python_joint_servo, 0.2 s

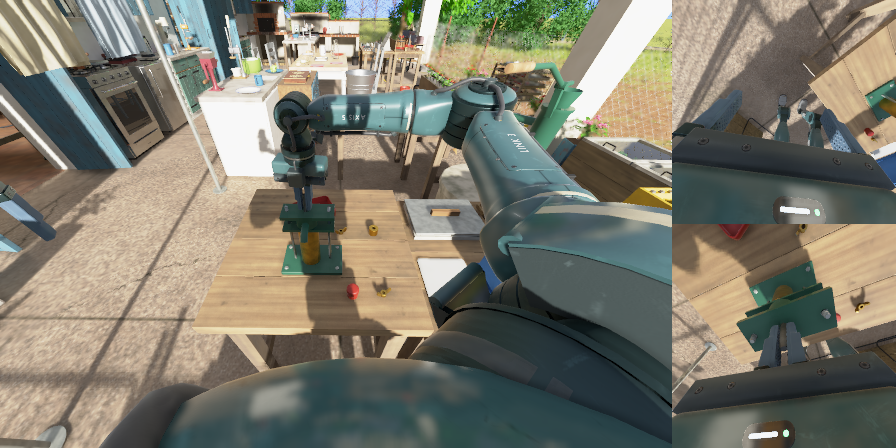R joints 100 47 -100 94 -83 87 91, 494 -235 226, 0 0 -100, -69 -72 0, 9. L joints 109 37 -98 75 104 -98 38, 541 232 329, 0 0 -100, 0 -100 0, 110. Torso joints 415. Base. Head -35 43. Camera 97 -48 567, 59 -42 -69, -58 -82 0
right.servo_j([1.753, 0.813, -1.749, 1.646, -1.448, 1.514, 1.583])
right.gripper.move(0.009)
left.servo_j([1.909, 0.647, -1.711, 1.315, 1.816, -1.703, 0.665])
left.gripper.move(0.110)
torso.move(0.415)
base.move(0.000, 0.000, 0.000)
head.move(-0.615, 0.757)

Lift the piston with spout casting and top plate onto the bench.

right.servo_j([1.779, 0.813, -1.732, 1.642, -1.428, 1.547, 1.581])
right.gripper.move(0.000)
left.servo_j([1.910, 0.648, -1.711, 1.316, 1.816, -1.703, 0.666])
